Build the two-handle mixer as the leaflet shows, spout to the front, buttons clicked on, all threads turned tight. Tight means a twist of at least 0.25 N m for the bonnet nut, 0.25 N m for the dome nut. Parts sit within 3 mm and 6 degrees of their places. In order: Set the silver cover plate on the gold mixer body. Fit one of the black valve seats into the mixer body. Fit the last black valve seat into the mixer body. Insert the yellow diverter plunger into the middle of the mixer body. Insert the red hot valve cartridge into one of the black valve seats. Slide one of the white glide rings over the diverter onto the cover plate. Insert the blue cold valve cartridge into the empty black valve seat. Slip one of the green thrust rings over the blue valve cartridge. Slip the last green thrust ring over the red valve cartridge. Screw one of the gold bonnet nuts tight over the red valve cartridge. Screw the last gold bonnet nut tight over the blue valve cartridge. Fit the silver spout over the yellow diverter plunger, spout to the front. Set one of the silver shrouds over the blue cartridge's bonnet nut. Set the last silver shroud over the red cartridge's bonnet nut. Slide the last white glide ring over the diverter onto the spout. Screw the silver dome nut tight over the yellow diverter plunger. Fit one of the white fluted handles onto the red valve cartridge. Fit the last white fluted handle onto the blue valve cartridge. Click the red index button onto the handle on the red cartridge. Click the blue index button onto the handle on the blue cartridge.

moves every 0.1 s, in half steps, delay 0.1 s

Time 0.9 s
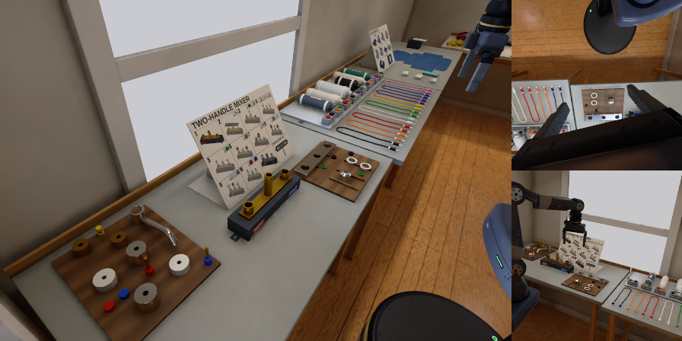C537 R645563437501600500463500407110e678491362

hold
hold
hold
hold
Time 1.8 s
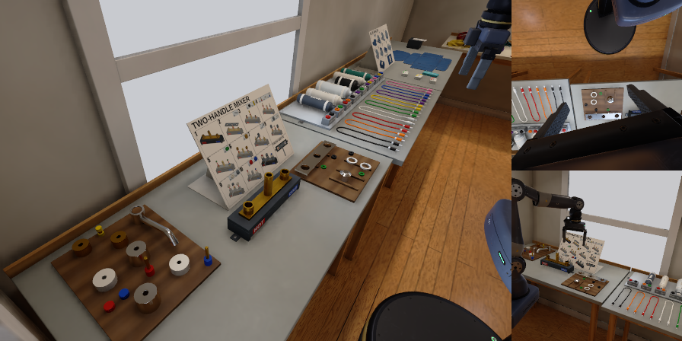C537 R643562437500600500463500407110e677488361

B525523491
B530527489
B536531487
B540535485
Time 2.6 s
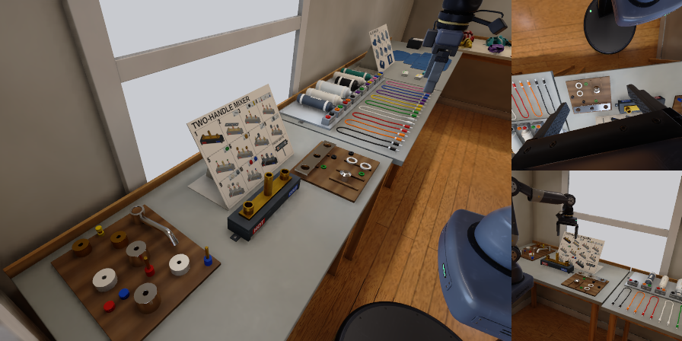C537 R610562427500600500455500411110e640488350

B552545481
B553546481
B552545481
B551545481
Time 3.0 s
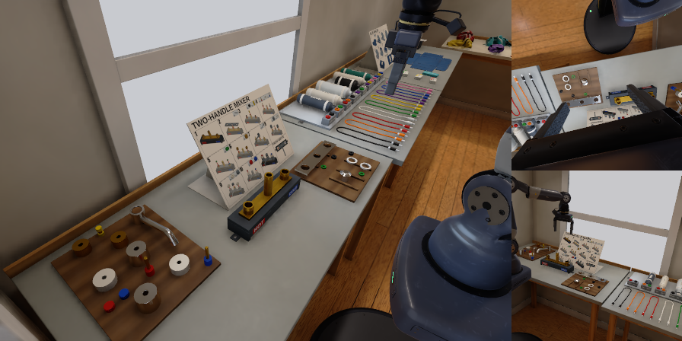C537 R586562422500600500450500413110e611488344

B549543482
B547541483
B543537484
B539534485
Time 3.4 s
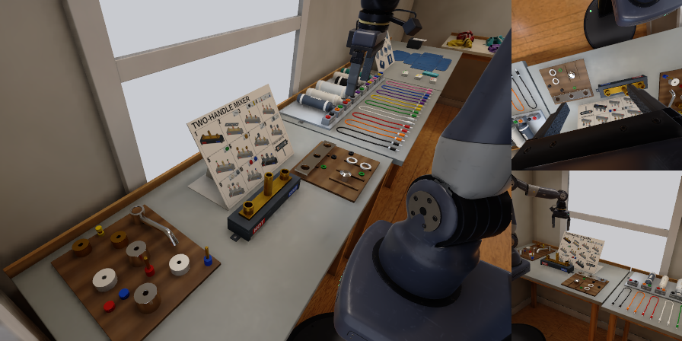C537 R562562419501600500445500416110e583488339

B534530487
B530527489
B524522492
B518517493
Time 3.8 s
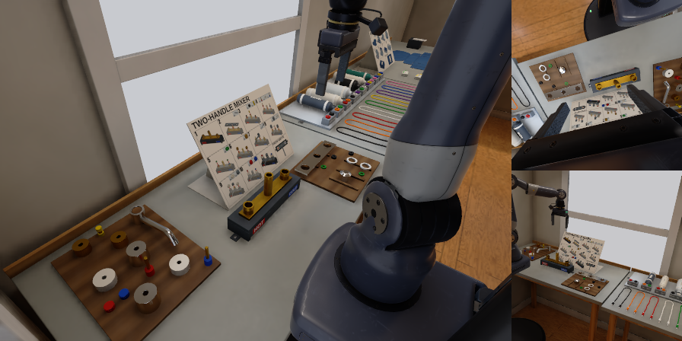C537 R546562417501600500442500418110e563488336

B512511495
B507506497
hold
hold
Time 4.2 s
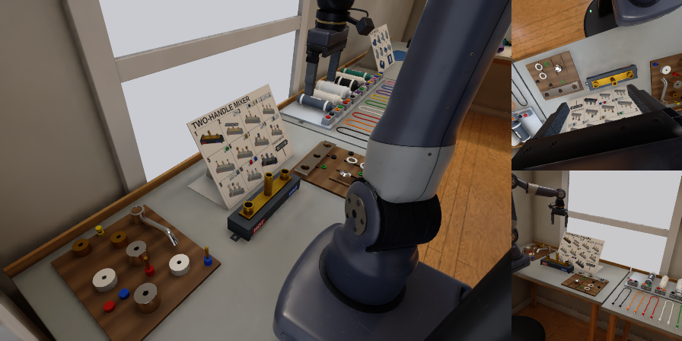C537 R541562417501600500441500419110e555488335

hold
hold
hold
R505512511500492500464
R509528522500484500500
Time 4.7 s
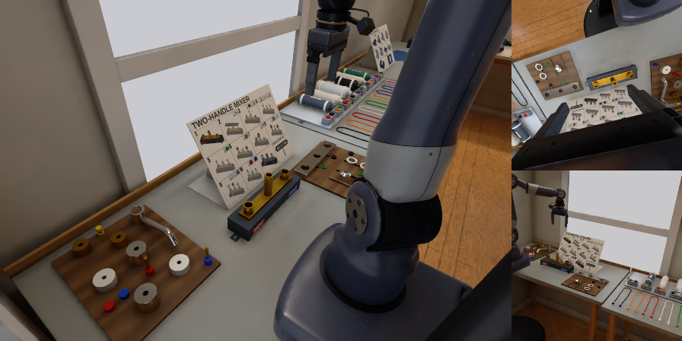C537 R542562417500600500442500419110e556488336

R513546538500476500500
R517556547500468500500
R521562553500464500500
R521564553500464500500
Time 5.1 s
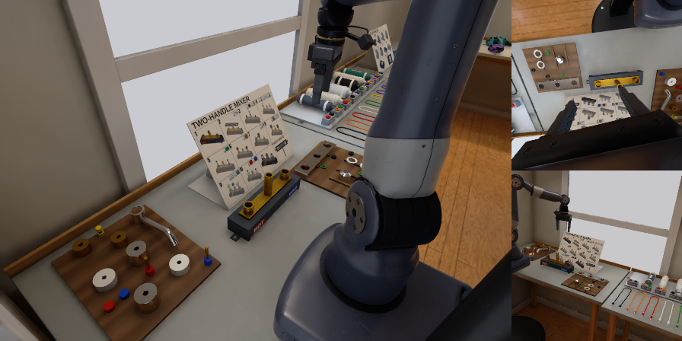C537 R545573426500600499460499408076e555489345

R519566553502464500500
R519566553502464500500
R521566553500464500500
R521564553500464500500
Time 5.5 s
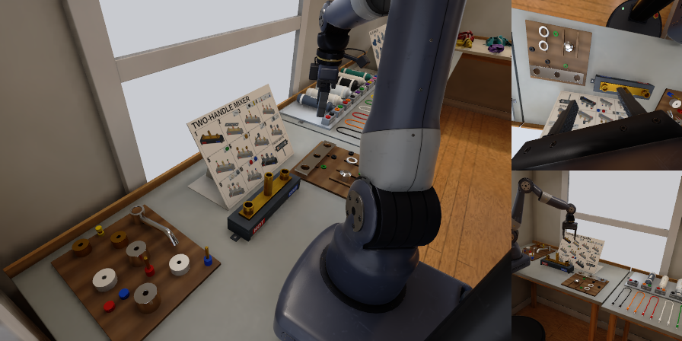C537 R550588438500600499487499401074e554493360

R521566553502462500500
R521566553502464500500
R518566551502464500500
R519568553500464500500
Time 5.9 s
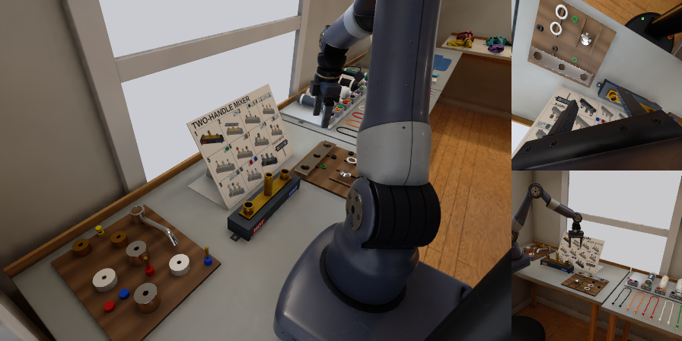C537 R554603450500600499515499401074e555500376

R521570553500464500500
R521572553502462501500
R518570551502464501500
R520570551502464500500
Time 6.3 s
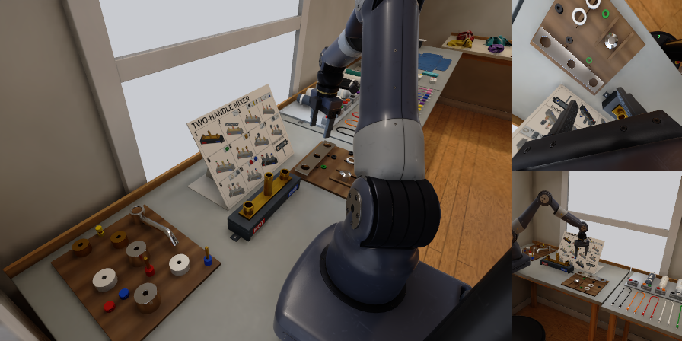C537 R559619462500600499543499410074e557510391

R520572551502464500500
R518574551502464500500
R518578551500464500500
R520578549500466500500
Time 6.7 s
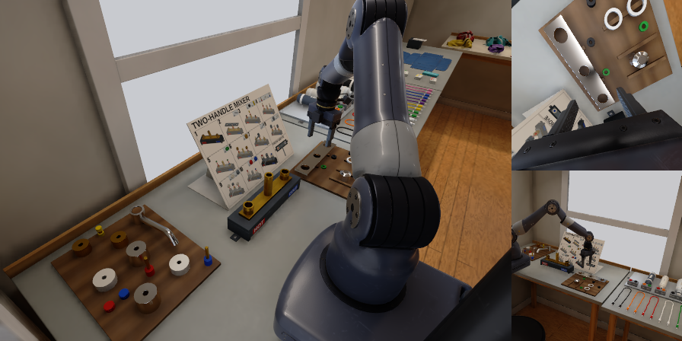C537 R563635473500600499566499425074e559525404

R516570541502472500500
R512562532502476500500
R507544519502486500500
R504528507502494500500
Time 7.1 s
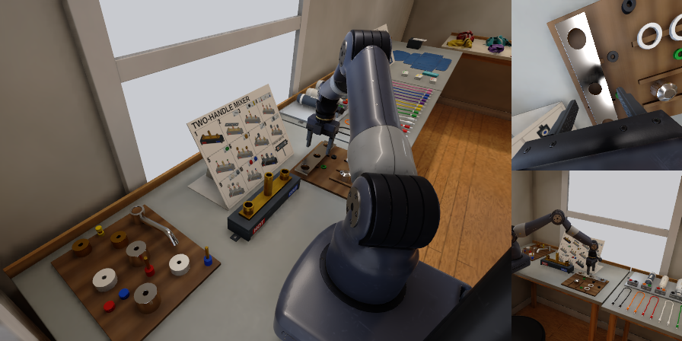C537 R566651482500600499580499440074e561541414

R502512500
R500502498
hold
hold
hold
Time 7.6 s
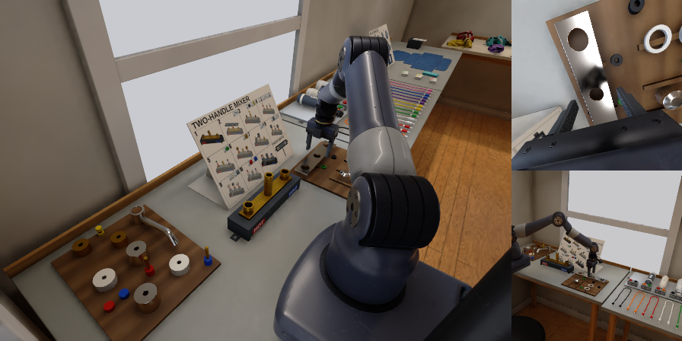C537 R567653483500600500581500441074e562545415

hold
hold
R499496496
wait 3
R502508500
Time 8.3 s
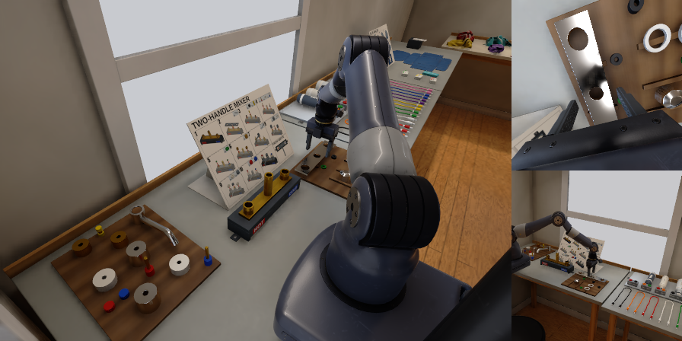C537 R566653482500600500581500441074e562544415

R502518500500498500500
R502522500
R500518500
R500512500
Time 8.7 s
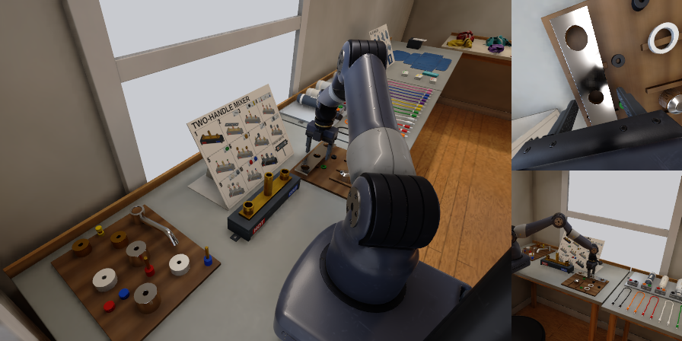C537 R567657483500600499581500442074e562547416

R500506498
R500502498
hold
R500498498500500500468
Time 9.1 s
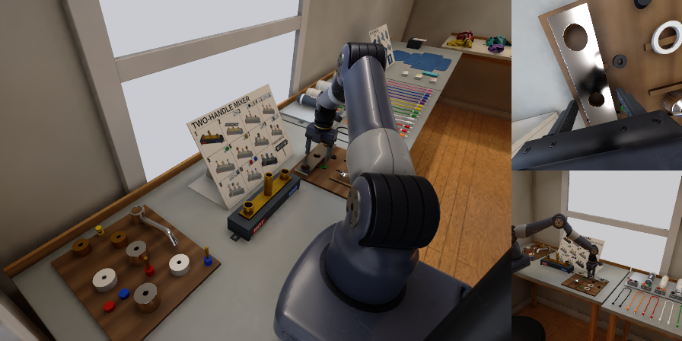C537 R567659483500600500581500442074e562548416

hold
hold
hold
hold
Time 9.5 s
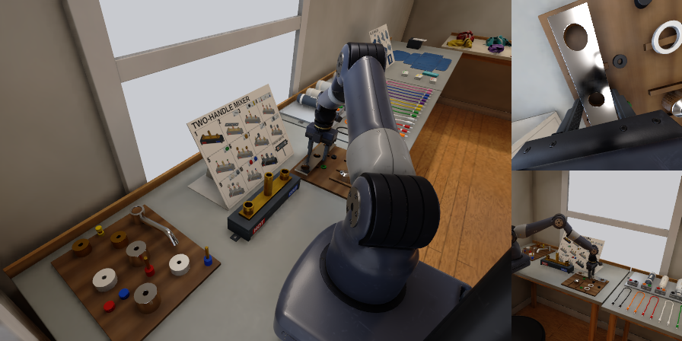C537 R567659483500600499581500442054e562548416

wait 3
R500482498
R499464494
R488444482
R476428467
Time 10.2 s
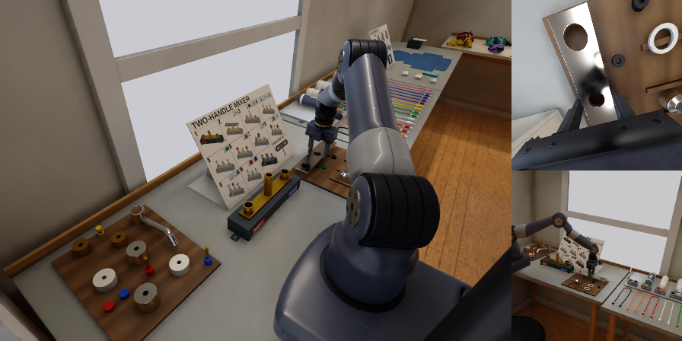C537 R567655482500600499581499442053e562546415

R461426450
R454436435
R446444429
R445450425
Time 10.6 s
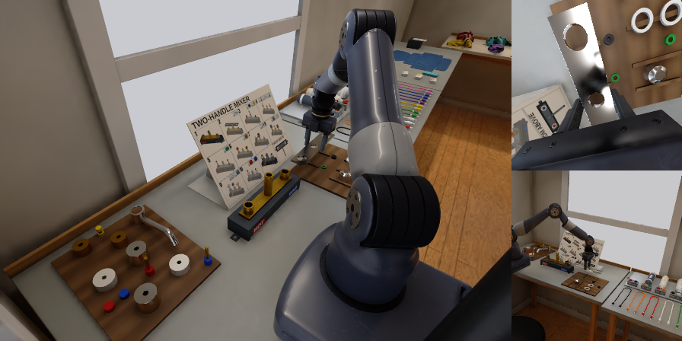C537 R559641472500600500581500442053e557529407

R443456423
R442458421
R440462422
R440466420
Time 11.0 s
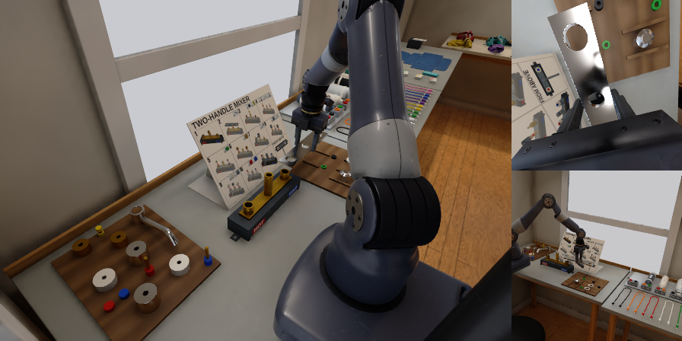C537 R546631456500600500581500442053e551514395

R440470420
R439474418
R439478418
R439482418
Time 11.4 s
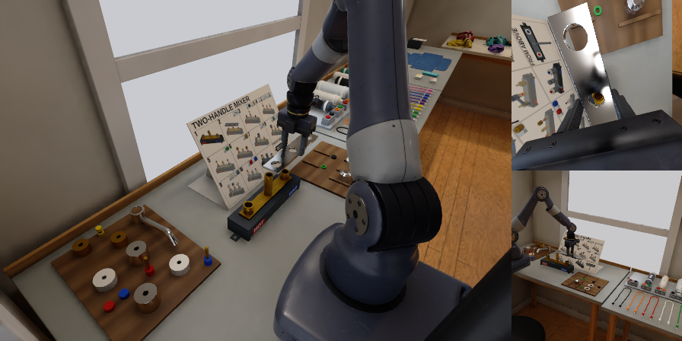C537 R533624438501600500581500442053e545504382

R440490420
R443498425
R455512439
R466522455
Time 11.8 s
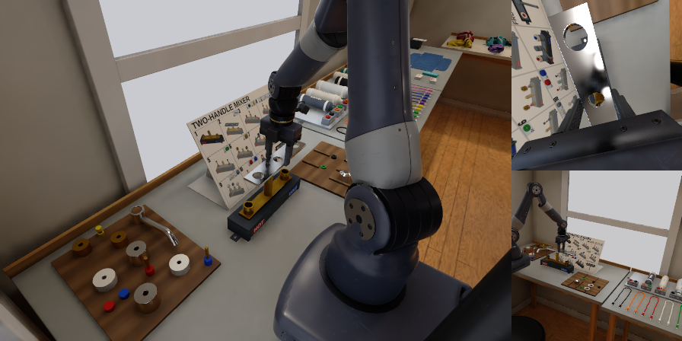C537 R519622421501600500581499442053e539499371

R484524477
R496522493
R500512500
hold
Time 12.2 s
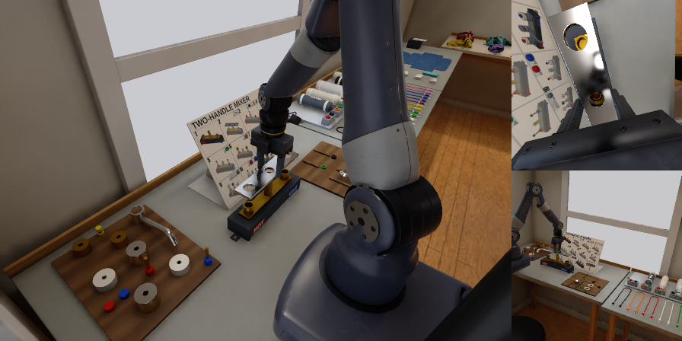C537 R515627415500600500581499442053e536500371

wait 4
R502500500
hold
R502500500
hold
hold
hold
R502500500
R502502500
R502504500
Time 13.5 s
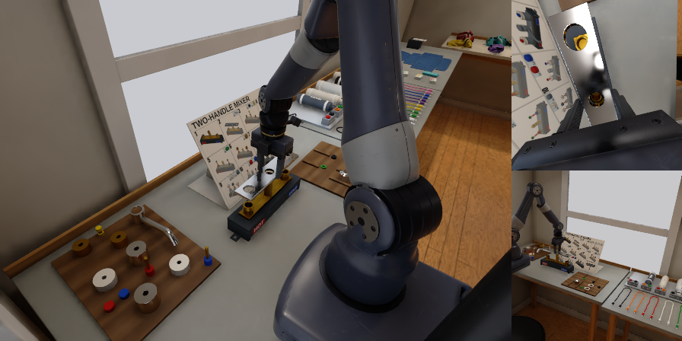C537 R515628415500600500581500442053e536500372

R500504500
R500504500
R502504500
R502504500
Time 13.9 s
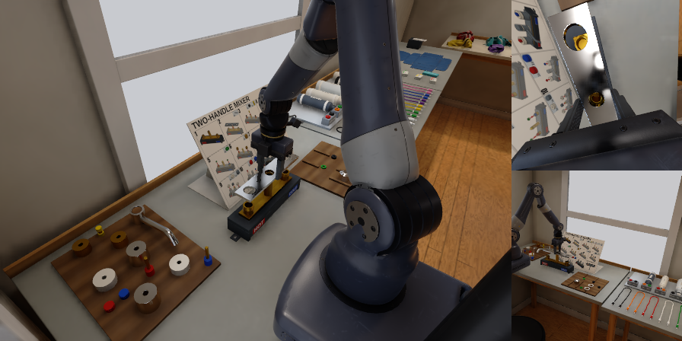C537 R515629415500600500581500442053e535501373

R502504500
R502506500
R502510500
R502512500
